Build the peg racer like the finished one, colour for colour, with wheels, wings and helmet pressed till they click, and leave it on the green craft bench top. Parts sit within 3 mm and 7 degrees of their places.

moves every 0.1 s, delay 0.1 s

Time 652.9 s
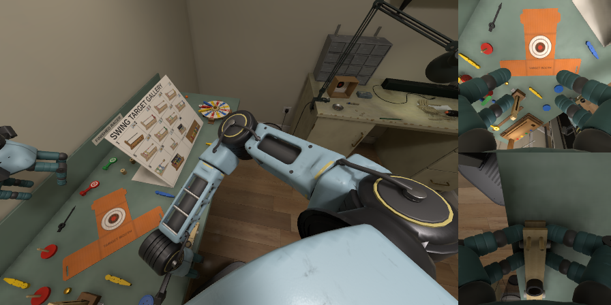C550 R466655265500600499402500521015t519485610i519516610m481518610r481483610e510568319 L391589298500600500584500554044t519529613i519469616m481469616r481531616e385545222 E468550

Rt500503496i500493494m500491494r500507494 Lt500498499i500503499m500503499r500497499
Rt500504497i500492495m500491494r500508494 Lt500496498i500506498m500506498r500494498
Lt500499499i500502499m500502499r500498499
R501497499i500494496 L499506493500503500500t500501500i500500499m500500499r500500499
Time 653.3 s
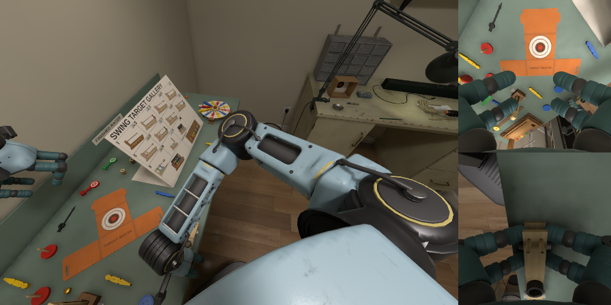C550 R466655265500600499402500521013t519486608i519515608m481517608r481484608e510568319 L391589298500600500584500554036t519526611i519474612m481474612r481527612e385545222 E468550

R501493499 L495517481500508500500t500502501
R500487500i500495497 L489531466500513500500
R500482500 L483543452500519500500i500499500m500499500r500501500
R497475505 L480551444500522500500
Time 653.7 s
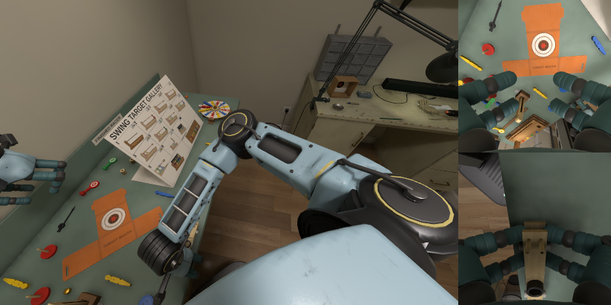C550 R466653264500600499402500521013t519486608i519515608m481517608r481484608e510567319 L389594293500600500588500547037t519527611i519474611m481474611r481526611e383547217 E468550

R493468512 L479556439500524500500
R486463524 L478557438500525500500
R480462535 L478558438500525500500
R477465540501500500500 L478557438499525500500
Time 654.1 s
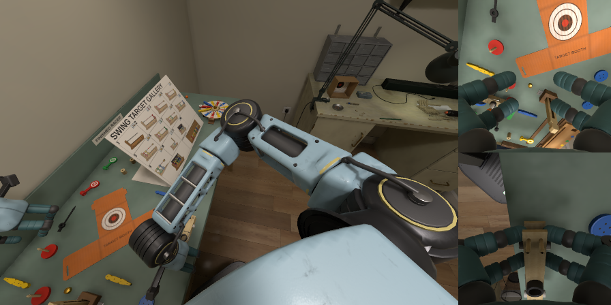C550 R464644268500600499402500521013t519486608i519515608m481517608r481484608e512561322 L382612275500600501597500523037t519527611i519473611m481473611r481527611e382553198 E468550

R478470538 L479557438499525500500
R484478528 L480553442500524500500
R491487517 L483547448500521500500
R497494507 L487534461500515500500
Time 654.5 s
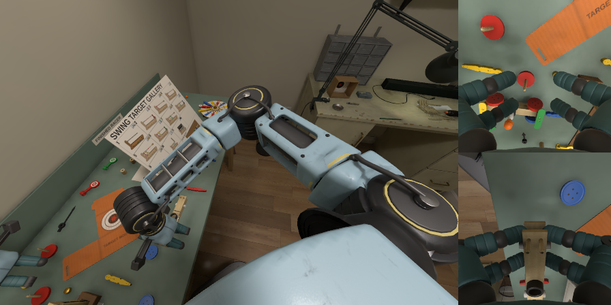C550 R456633280500600500402500521013t519486608i519515608m481517608r481484608e515555324 L374631255500600500600500495037t519527611i519473611m481473611r481527611e385556181 E468550

L493519477500509501500
hold
hold
hold
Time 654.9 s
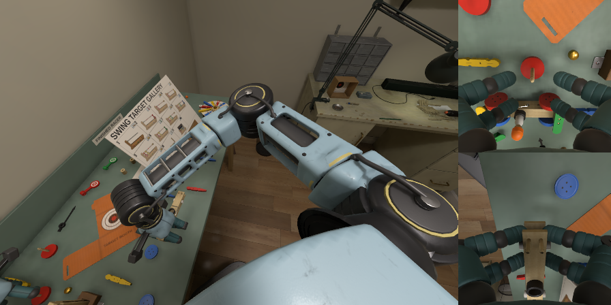C550 R455632282500600500402500521013t519486608i519515608m481517608r481484608e515555325 L371640245500600500598500481037t519527611i519473611m481473611r481527611e387556176 E468550

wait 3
L502499500
L502498500
hold
hold
